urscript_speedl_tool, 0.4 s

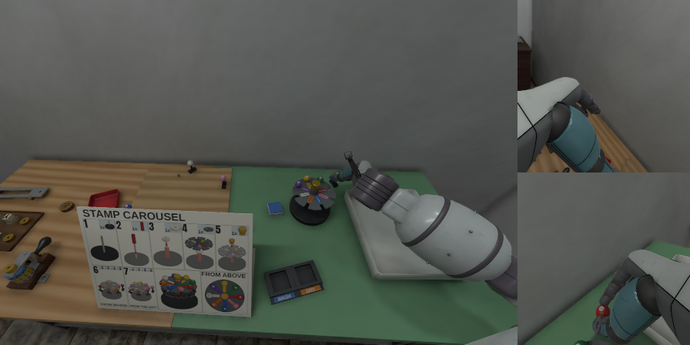R 289 551 537, -38 74 56, 85 4 53, 9, tips 21 36 153, 24 77 154, 9 55 79. L -590 118 233, 42 64 65, 86 -5 -51, 83, tips 21 14 152, 22 -126 154, 8 -54 93. Base. Head -13 45. Camera 678, 0 71 71, 100 0 0

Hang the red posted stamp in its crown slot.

speedl(in_tool([-0.050, -0.044, -0.042, -0.13, -0.01, 0.14]), a=5) # right
rq_move(255) # right
set_thumb([0.000, 0.000, 0.000]) # right
set_index([0.000, 0.000, 0.000]) # right
set_middle([0.000, 0.000, 0.000]) # right
speedl(in_tool([0.000, 0.000, 0.000, 0.00, 0.00, 0.00]), a=5) # left
rq_move(76) # left
set_thumb([0.000, 0.000, 0.000]) # left
set_index([0.000, 0.000, 0.000]) # left
set_middle([0.000, 0.000, 0.000]) # left
set_base([0.000, 0.000, 0.000])
set_head([0.00, 0.00])
